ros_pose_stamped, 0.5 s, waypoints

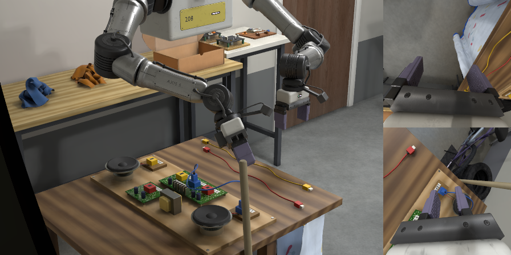R 685 -393 146, 64 -5 -77, 60 -59 54, 34. L 517 -22 106, 0 0 -100, 0 -100 0, 94. Base. Camera 1651 -1389 807, -71 60 -38, 65 76 -2
right_pose: {position: {x: 0.6852, y: -0.3932, z: 0.1464}, orientation: {x: 0.842, y: 0.418, z: 0.293, w: 0.175}}
right_gripper: {position: 0.0342}
left_pose: {position: {x: 0.5174, y: -0.0220, z: 0.1060}, orientation: {x: 1.000, y: 0.000, z: 0.000, w: 0.000}}
left_gripper: {position: 0.0940}
base: {forward: 0.0000, left: 0.0000, turn_left: 0.000}

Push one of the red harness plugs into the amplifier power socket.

right_pose: {position: {x: 0.7111, y: -0.3519, z: 0.1666}, orientation: {x: 0.692, y: 0.615, z: 0.257, w: 0.276}}
left_pose: {position: {x: 0.5174, y: -0.0218, z: 0.1062}, orientation: {x: 1.000, y: 0.000, z: 0.000, w: 0.000}}
base: {forward: 0.0000, left: 0.0001, turn_left: 0.000}
